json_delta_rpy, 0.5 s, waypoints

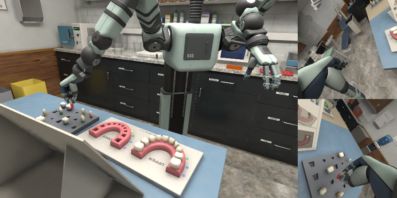R 256 -583 115, 0 -1 -100, -32 -95 1, 1, tips 13 31 105, 14 50 106, 5 38 53, -8 36 47. L 472 46 230, 0 0 -100, -100 0 0, 81, tips 13 10 103, 18 -89 104, 3 -89 105, -11 -90 102. Base. Camera 933 -408 395, -90 19 -39, 20 98 2

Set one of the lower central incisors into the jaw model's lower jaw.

{"right": {"position": {"x": 17.6, "y": 37.4, "z": 0.1}, "rotation": {"roll": 0.5, "pitch": 0.1, "yaw": -22.5}, "grip": 0.00, "thumb": {"thumb_x": 3.0, "thumb_y": 15.0, "thumb_z": -6.0}, "index": {"index_x": 1.1, "index_y": -14.6, "index_z": -5.5}, "middle": {"middle_x": 0.0, "middle_y": 0.0, "middle_z": -0.1}, "ring": {"ring_x": 0.0, "ring_y": 0.0, "ring_z": -0.1}}, "left": {"position": {"x": -0.1, "y": 0.0, "z": 0.1}}, "base": {"forward": -0.2, "left": 0.0, "turn_left": 0.0}}
